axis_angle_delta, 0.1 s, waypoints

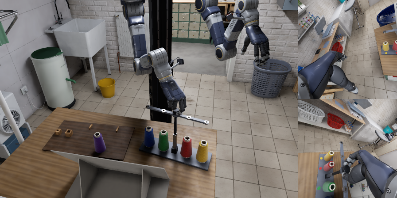R 599 -152 1148, -1 0 -100, 95 32 -1, 22, tips 15 28 124, 24 64 125, 6 66 125, -9 41 58, -21 40 53. L 514 233 1295, 0 0 -100, -100 0 0, 96, tips 15 12 123, 21 -106 124, 4 -106 125, -13 -107 122, -28 -104 102. Base. Camera 1337 -452 1756, -80 19 -57, 26 96 -4

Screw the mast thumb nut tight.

right position: 0.1 0.1 0.0; rotation: -0.01 0.00 -1.00 49.9; gripper: 0.8; thumb: 0.2 1.1 -0.3; index: -0.1 -0.4 -0.1; middle: 0.0 -0.6 -0.2; ring: -0.1 0.1 -0.1; little: 0.0 0.1 -0.2
left position: 0.0 0.0 0.0; rotation: 0.06 -1.00 0.04 0.1
base: 0.0 0.0 0.0
